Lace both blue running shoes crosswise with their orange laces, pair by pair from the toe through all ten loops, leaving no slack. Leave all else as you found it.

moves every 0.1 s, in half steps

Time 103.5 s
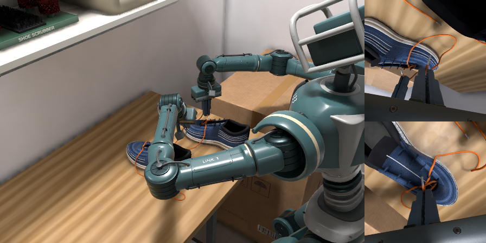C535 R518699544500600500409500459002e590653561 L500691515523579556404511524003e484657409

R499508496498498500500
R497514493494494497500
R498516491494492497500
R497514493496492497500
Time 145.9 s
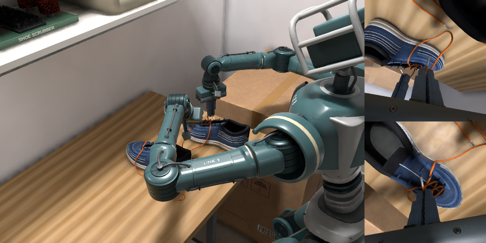C535 R522697542500600501409501458002e593650564 L505689512522579557403511522002e484655406

hold
hold
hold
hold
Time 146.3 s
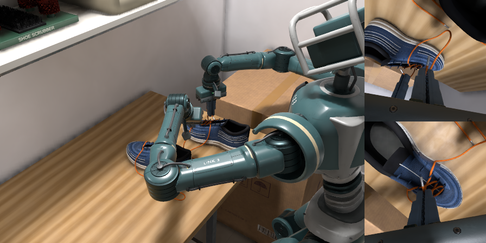C535 R522697542500600501409501458002e593650564 L505689512522579557403511522002e484655406

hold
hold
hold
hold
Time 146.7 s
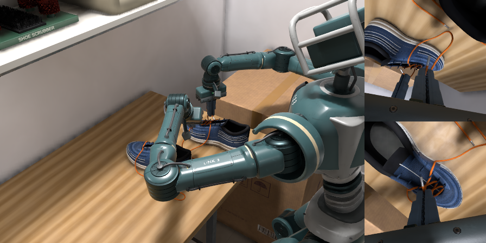C535 R522697542500600501409501458002e593650564 L505689512522579557403511522002e484655406

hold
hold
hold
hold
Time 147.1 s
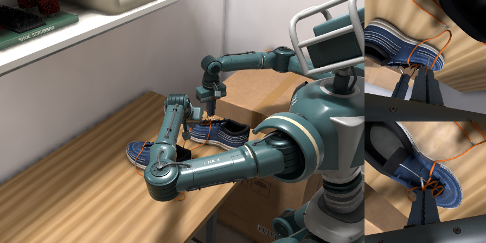C535 R522697542500600501409501458002e593650564 L505689512522579557403511522002e484655406

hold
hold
R499506496506504503500
R499510492511508506500
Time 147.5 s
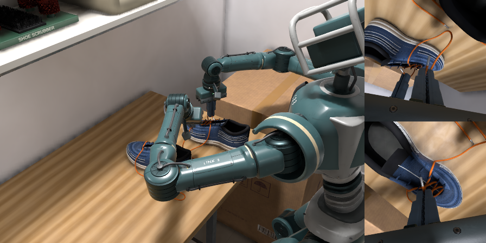C535 R522698541499600503408500460002e593650564 L505689512522579557403511522002e484655406

R500512490513508506500
R498510491509506504500
R497506495506502503500
R500504500
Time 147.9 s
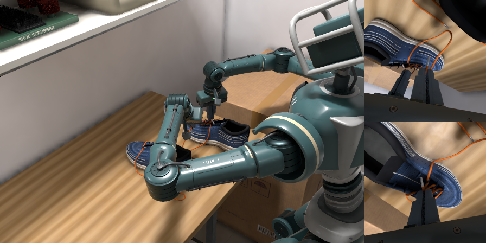C535 R522700540496599510407500463002e593651563 L505689512522579557403511522002e484655406

R507502497500500500500
R509502494
R506502491
R503502492
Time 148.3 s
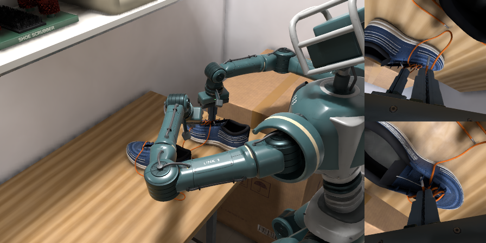C535 R523700538496599510407500463002e593651564 L505689512522579557403511522002e484655406

hold
R500502498502502500500
R502504502512514502500
R504504503522524504500
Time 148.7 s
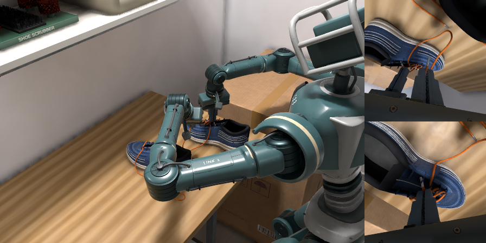C535 R524701538496599516405501470002e593651563 L505689512522579557403511522002e484655406

R506504503528530505500
R506504501529530507500
R506504499529530507500
R507504497526528505500
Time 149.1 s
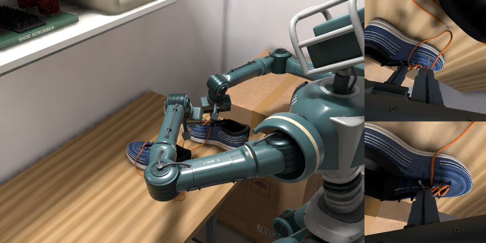C535 R525702538498593536400501492002e589650560 L505689512522579557403511522002e484655406

R505502495514520503500e486492487
R503500492500508500500e496486497
R503500492480502500500e508486510
R501502494465502500500e523502520
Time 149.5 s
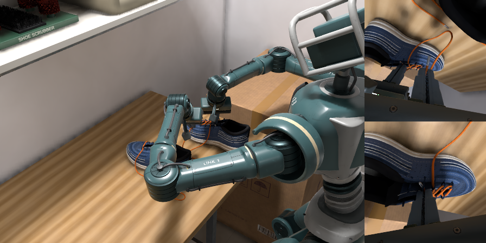C535 R526702537499595531400500498002e588648559 L505689512522579557403511522002e484655406

R501502496457504500500
R501504494460504499500
R500502498476502500500
R500502498492500501500
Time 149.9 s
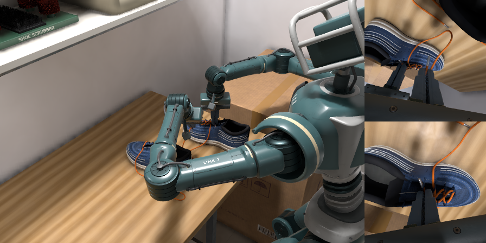C535 R526703536500600509400500500002e593652563 L505689512522579557403511522002e484655406

hold
R500500500
R500500500500500500510
R500500500500500500507
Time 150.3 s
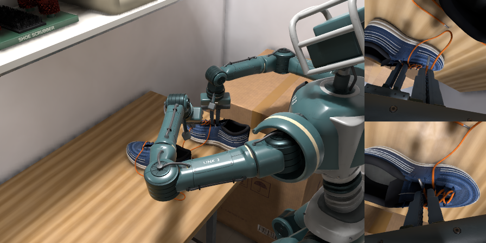C535 R526703536500600509400500500010e593652563 L505689512522579557403511522002e484655406

R500498500
R500490500500500498497
R500484502504498499500
R499484504514492501503
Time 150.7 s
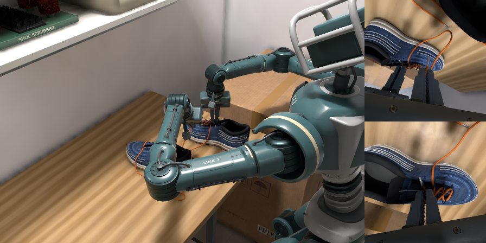C535 R526701536500599511400500499005e593651563 L505689512522579557403511522002e484655406

R499488508524486502500
R496492509528484501500
R496492509526486501504
R497494506518490501500
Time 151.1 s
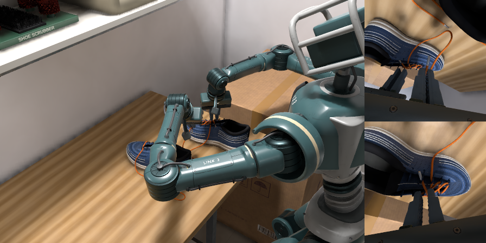C535 R525699538497596529401501488011e590647561 L505689512522579557403511522002e484655406

hold
hold
hold
hold
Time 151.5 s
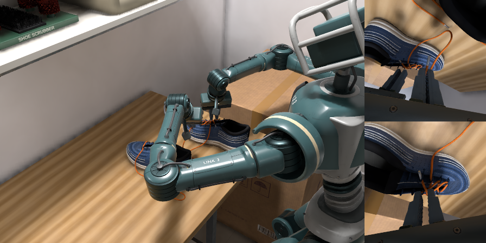C535 R525699538496595531401500487011e590646561 L505689512522579557403511522002e484655406

hold
hold
hold
R499512508506492501503
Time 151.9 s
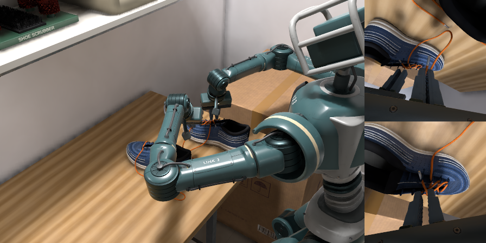C535 R525699538496595531401500487011e590646561 L505689512522579557403511522002e484655406

R495522513512484502500
R498522510510486502500e500498502
R499516504504494501495
R500506500502500500500
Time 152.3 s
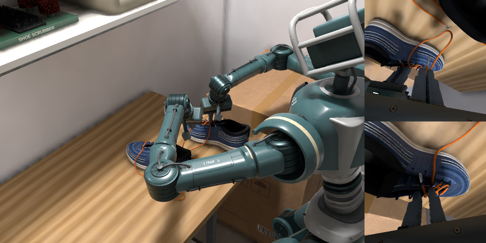C535 R524703540493593536402500479009e591646562 L505689512522579557403511522002e484655406

R500502500500500500486
R500500500500500500500
R500500500500504500500
R503498496500516500500
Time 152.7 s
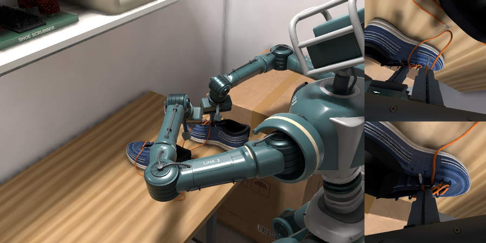C535 R524703540494593537402500482002e590647561 L505689512522579557403511522002e484655406

R505498493498528500500
R506500491484524499500
R505504487470514498500
R505504485462510499500
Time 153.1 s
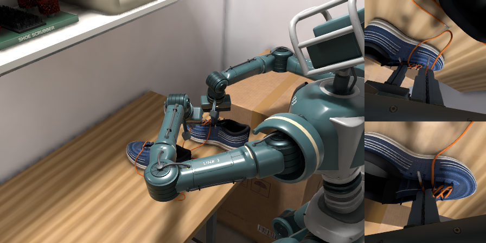C535 R526703537499597523400500497002e591649561 L505689512522579557403511522002e484655406

R503504484462510499500
R500502490476506500500
R501502496492502501510
R500500500500500500506
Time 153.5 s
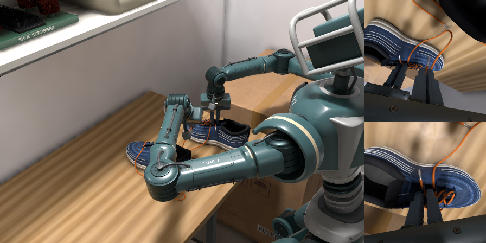C535 R526704536500600509400500501009e593652563 L505689512522579557403511522002e484655406

R500498500
R500492500
R500484500504498501500
R497482504514492501500
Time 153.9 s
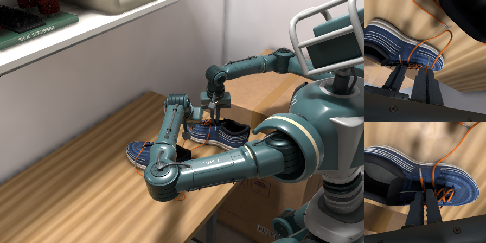C535 R526701536500599511400500499006e593651563 L505689512522579557403511522002e484655406

R497486508522486500500
R496490509528484501500
R496490509528486503505
R497494506518492501500
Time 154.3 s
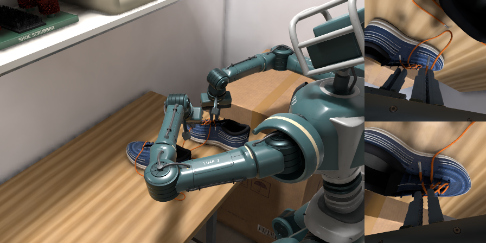C535 R525699538497595530401500489011e591647561 L505689512522579557403511522002e484655406

hold
hold
hold
hold
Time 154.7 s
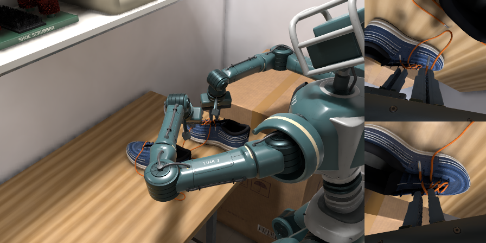C535 R525699538497595531401500488011e590647561 L505689512522579557403511522002e484655406

hold
hold
hold
R506488511500486500503
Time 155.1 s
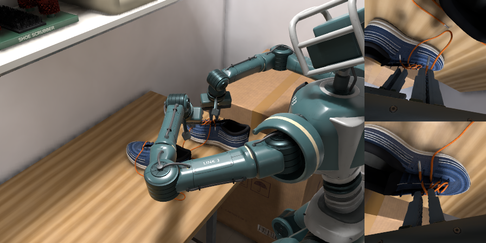C535 R525699538497595531401501487012e590647561 L505689512522579557403511522002e484655406

R511476527500472500500e530476524 L500500502500496500500
R517474542498458500500 L504500509494484497500
R519482552498446500500 L507502516487470494500
R522486557498440500500 L511502527481450490500e492486553
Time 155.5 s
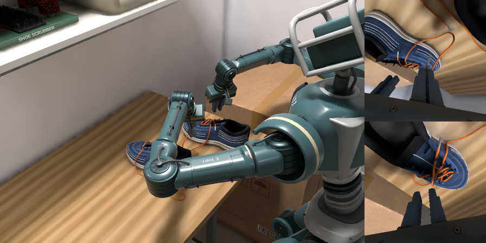C535 R529694548486595527411500455014e600643568 L506689515516582555401515506002e484655409

R522486557500440500500 L514504535476434485500e492478576
R520486555500440500500 L515504537474426485500
R519488550500440502500 L516504535473426483500
R518490544497440504500 L516504534473426483500
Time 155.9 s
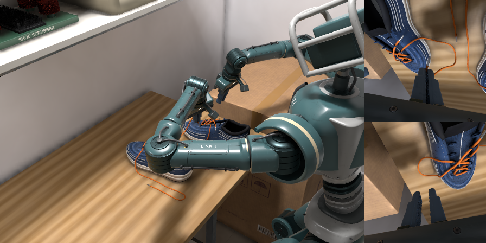C535 R533691559474595518439499421014e615643575 L510690522500591541415522452002e483651427

R515492537497440506500 L518504532473426483500
R513494529496440509500 L520504532472426485500
R510496520495440513500e557512513 L522504533474426485500
R508496514495442515500 L522504533474426485500
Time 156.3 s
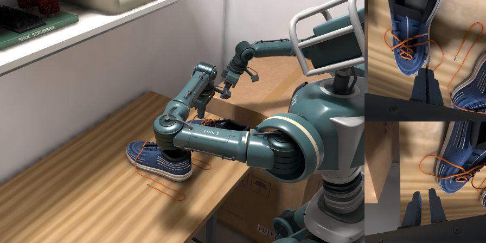C535 R536689565462592502479493402014e628646579 L514691529494598519456514411002e487648448

R504498509493442515500 L523502531474430485500
R505498507493442517500 L523506529478440486500
R505498505492442519500 L524510527484452489500
R508498503492442519500 L523514520489470494500e523498539
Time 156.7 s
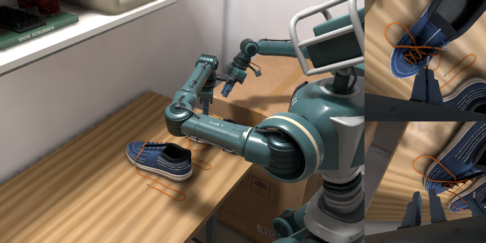C535 R537689566454586479523489403014e636651580 L519693535499600502496501400002e494648462

R508498503493442517500e506520499 L519518518494484497500
R509498504493442517500e500518498 L517520517
R508496503493446517500e494516497 L518520513
R506500501496466511500 L511514508
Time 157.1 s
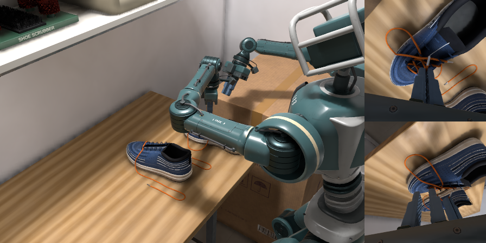C535 R539688567457579457559489420014e636655579 L523697538500600500500500400002e498648467

R502498500499486506500 L504504503
hold
L500500500
hold
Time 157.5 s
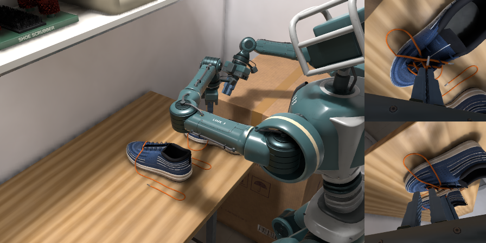C535 R539688567457579456562490422014e636656579 L523697539500600500500500400002e498648467

hold
hold
hold
hold
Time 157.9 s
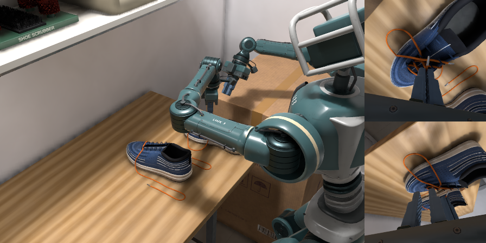C535 R539688567457579456562490422014e636656579 L523697539500600500500500400002e498648468

hold
hold
L502508502500498502500
L503514505499496504500
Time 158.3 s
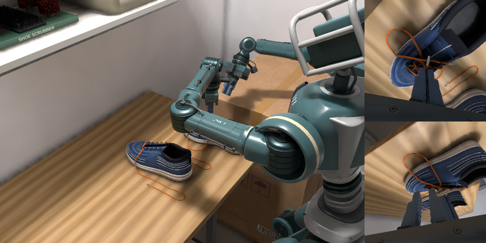C535 R539688567457579456562490422014e636656579 L523698539499600500501500400002e498649468

L505518505499496506500
L506516503501498506500
L504510501
L500506500
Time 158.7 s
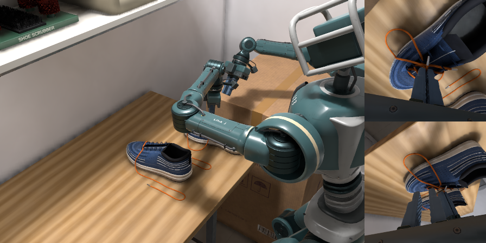C535 R539688567457579456562490422014e636656579 L524701539496600500503500400002e499650469

L502504498
L509502496
L511502496
L508502499
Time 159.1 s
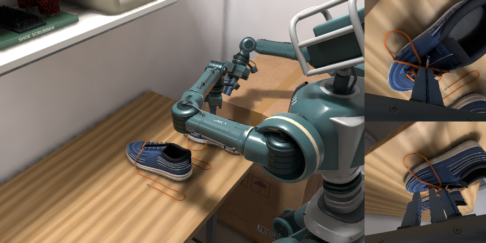C535 R539688567457579456562490422014e636656579 L526701539496600500503500400002e499650469

hold
L502500500500498502500
L500502498498490510500
L498502498496482520500
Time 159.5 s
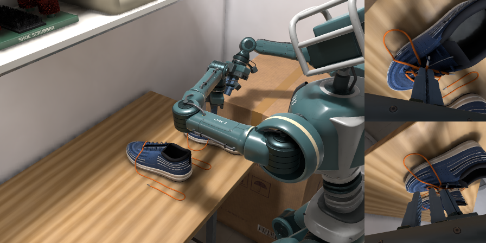C535 R539688567457579456562490422014e636656579 L526702539491600499508500400002e500650470

L499502496494478523500
L501502496493476525500
L501504496495476526500
L503504496495476526500
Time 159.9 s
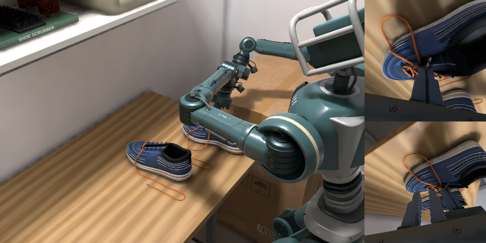C535 R539688567457579456562490422014e636656579 L526703538473596492525499403002e504648475

L503504496496476524500e527484529
Re500502500 L505502497496478522500e529474528
L506500499497486514500
L508500501
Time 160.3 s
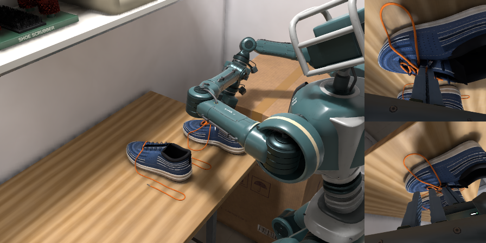C535 R539688567457579456562490422014e636656579 L527703537463592485538500407002e510644480

L508500501504498491500
L506502499508496481500
L504502499511494476500
L504502501511494474500
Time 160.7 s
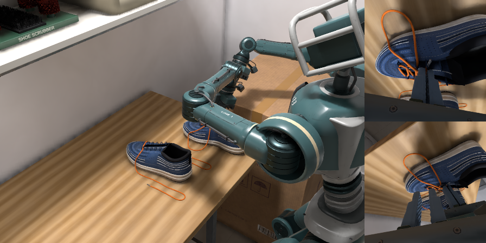C535 R539688567457579456562490422014e636656579 L528703537476597490541500409002e507646477

L502502500507498483500
L500502500503500494500
hold
hold
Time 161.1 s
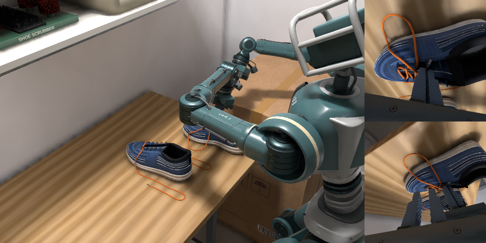C535 R539688567457579456562490422014e636656579 L529704538481598492542500409002e504647475

hold
hold
L500500500500500500510
L500500500500500500506
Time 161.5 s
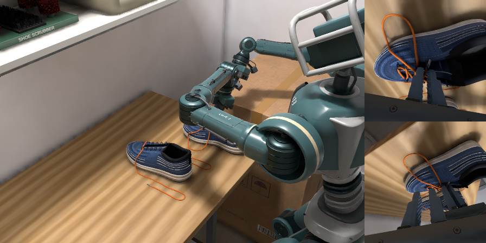C535 R539688567457579456562490422014e636656579 L529704538481598492542500409010e504647475

L500498500
L498490500500502500500
L496480499497506504500
L492480499494514511500
